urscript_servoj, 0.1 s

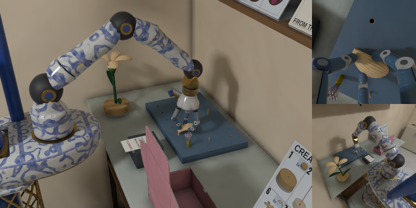R joints -2 52 -5 83 6 52 -4, 568 -3 68, -13 2 -99, 99 -1 -13, 32, tips 0 -22 145, 22 11 146, -23 11 146. Torso joints 583. Base. Camera 23 -1288 958, 27 83 -49, 94 -34 -4
servoj([-0.0404, 0.9106, -0.0812, 1.4526, 0.0989, 0.9158, -0.0709])
rq_move(197)
set_thumb([0.000, -0.022, 0.145])
set_index([0.022, 0.011, 0.146])
set_middle([-0.023, 0.011, 0.146])
set_torso([0.583])
set_base([0.000, 0.000, 0.0000])

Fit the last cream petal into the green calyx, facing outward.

servoj([-0.0429, 0.8655, -0.0840, 1.4471, 0.0946, 0.9654, -0.0664])
rq_move(226)
set_thumb([0.000, -0.020, 0.144])
set_index([0.015, 0.009, 0.144])
set_middle([-0.015, 0.009, 0.143])
set_base([0.000, 0.000, -0.0001])
